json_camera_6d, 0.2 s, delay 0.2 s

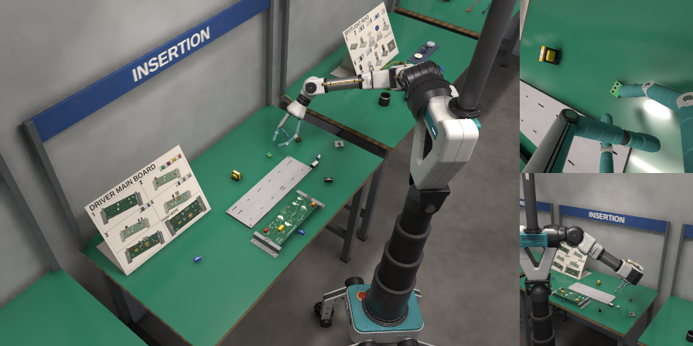R 68 -140 2146, -54 78 31, 65 16 75, 55, tips 0 53 154, 21 12 200, -21 12 200. Base. Camera 1513, 0 -70 -71
{"arm": {"position": [0.068, -0.140, 2.146], "rotation": [-0.537, -0.601, 0.593, 0.648, 0.156, 0.745], "gripper": 0.055, "thumb": [0.000, 0.053, 0.154], "index": [0.021, 0.012, 0.200], "middle": [-0.021, 0.012, 0.200]}, "base": [0.000, 0.000, 0.000]}

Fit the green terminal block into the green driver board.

{"arm": {"position": [0.051, -0.107, 2.164], "rotation": [-0.547, -0.597, 0.587, 0.644, 0.149, 0.750], "gripper": 0.055, "thumb": [0.000, 0.053, 0.154], "index": [0.021, 0.012, 0.199], "middle": [-0.021, 0.012, 0.200]}, "base": [0.000, 0.000, 0.000]}
